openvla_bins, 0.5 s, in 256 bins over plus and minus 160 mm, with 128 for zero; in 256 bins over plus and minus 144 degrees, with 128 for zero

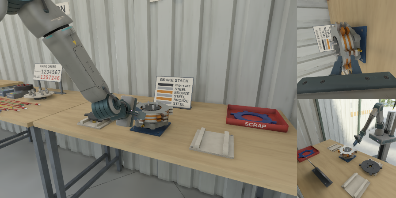R -45 64 727, 38 18 91, -17 98 -13, 22. Base. Camera 370, -2 -96 -27

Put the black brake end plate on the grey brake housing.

54 93 125 118 131 135 0 128 128 128
